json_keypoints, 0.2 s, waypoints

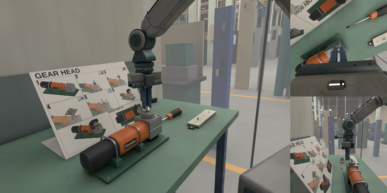R 519 228 121, 0 -1 -100, -8 -100 1, 7. Base. Camera -12 522 313, 85 -46 -25, -49 -87 -6
{"arm": {"points": [519.6, 229.2, 240.7, 520.3, 241.7, 120.6, 518.0, 214.5, 120.8]}, "base": [0.0, 0.0, 0.000]}

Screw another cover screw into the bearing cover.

{"arm": {"points": [519.7, 229.4, 234.6, 520.1, 238.4, 114.5, 518.4, 218.1, 114.7]}, "base": [-0.1, 0.0, 0.000]}
